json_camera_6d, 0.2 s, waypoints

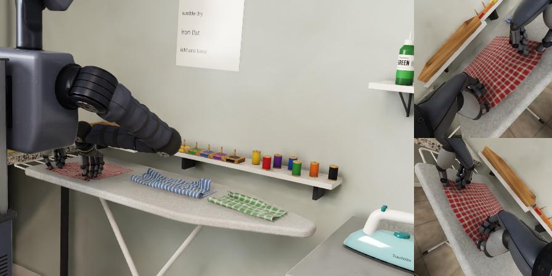R -441 139 1804, -6 96 26, 6 -25 97, 16, tips 16 36 122, 21 66 125, 4 68 125, -12 68 122, -28 70 109. L -589 109 1902, -2 97 24, -74 15 -65, 21, tips 15 -33 123, 21 -69 125, 4 -70 125, -13 -70 121, -28 -72 109. Base. Camera 1403, 7 -98 -19
{"right": {"position": [-0.441, 0.139, 1.804], "rotation": [-0.996, -0.076, 0.037, 0.055, -0.254, 0.966], "gripper": 0.016, "thumb": [0.016, 0.036, 0.122], "index": [0.021, 0.066, 0.125], "middle": [0.004, 0.068, 0.125], "ring": [-0.012, 0.068, 0.122], "little": [-0.028, 0.070, 0.109]}, "left": {"position": [-0.589, 0.109, 1.902], "rotation": [0.669, 0.185, -0.719, -0.743, 0.146, -0.653], "gripper": 0.021, "thumb": [0.015, -0.033, 0.123], "index": [0.021, -0.069, 0.125], "middle": [0.004, -0.070, 0.125], "ring": [-0.013, -0.070, 0.121], "little": [-0.028, -0.072, 0.109]}, "base": [0.000, 0.000, 0.000]}

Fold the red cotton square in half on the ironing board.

{"right": {"position": [-0.442, 0.142, 1.804], "rotation": [-0.997, -0.073, 0.037, 0.055, -0.263, 0.963], "gripper": 0.030, "thumb": [0.015, 0.025, 0.125], "index": [0.021, 0.068, 0.126], "middle": [0.004, 0.068, 0.126], "ring": [-0.012, 0.068, 0.122], "little": [-0.028, 0.070, 0.109]}, "left": {"position": [-0.590, 0.111, 1.902], "rotation": [0.670, 0.183, -0.720, -0.743, 0.154, -0.652], "gripper": 0.030, "thumb": [0.015, -0.024, 0.125], "index": [0.021, -0.068, 0.125], "middle": [0.004, -0.068, 0.125], "ring": [-0.013, -0.068, 0.121], "little": [-0.027, -0.071, 0.109]}, "base": [0.000, 0.000, 0.000]}
